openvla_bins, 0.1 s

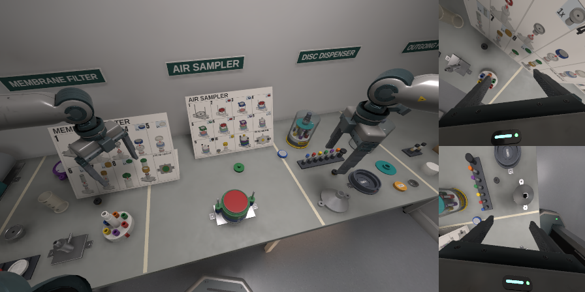R 401 39 596, 0 69 73, -9 72 -68, 102. L -351 80 610, 0 69 73, 50 -63 60, 120. Base. Camera 676, 0 -69 -73

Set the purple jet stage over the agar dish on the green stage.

128 128 128 128 128 128 203 128 128 128 128 128 128 239 128 129 127
